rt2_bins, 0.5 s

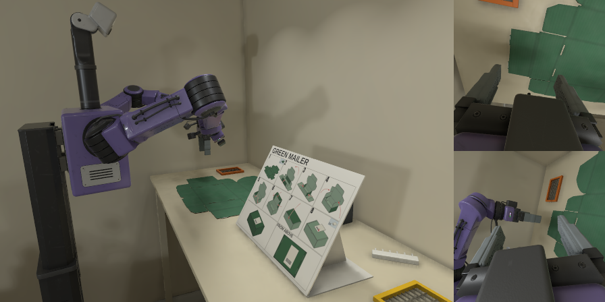R 533 69 274, 48 82 -32, 30 -50 -81, 94. L 569 291 157, 0 0 -100, -14 -99 0, 94. Base. Camera -21 -1144 476, 44 88 -21, 89 -45 -4

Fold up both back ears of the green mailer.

0 87 95 57 72 212 163 0 128 128 128 128 128 128 0 128 128 128
